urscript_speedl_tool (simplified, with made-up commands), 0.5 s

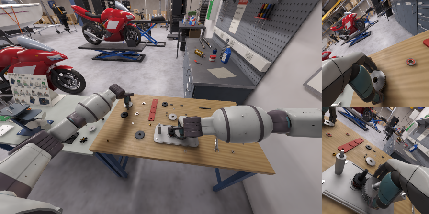R 134 610 396, 0 100 1, 12 -1 99, 72, tips 21 12 153, 34 103 155, 9 105 154. L -295 651 709, 0 100 1, 17 1 -99, 84, tips 22 -6 153, 34 -110 155, 9 -110 155. Base. Camera 671, 0 70 72, 100 0 0

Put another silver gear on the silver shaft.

right: speedl(in_tool([0.000, -0.002, 0.003, 0.00, 0.00, 0.00]), a=5)
right: rq_move(84)
right: set_thumb([-0.003, -0.065, 0.006])
right: set_index([0.004, 0.035, 0.002])
right: set_middle([0.000, 0.037, 0.005])
left: speedl(in_tool([0.000, 0.000, 0.004, 0.00, 0.00, 0.00]), a=5)
left: rq_move(74)
left: set_thumb([0.000, 0.000, 0.000])
left: set_index([0.000, 0.000, 0.000])
left: set_middle([0.000, 0.000, 0.000])
set_base([0.000, 0.000, 0.000])
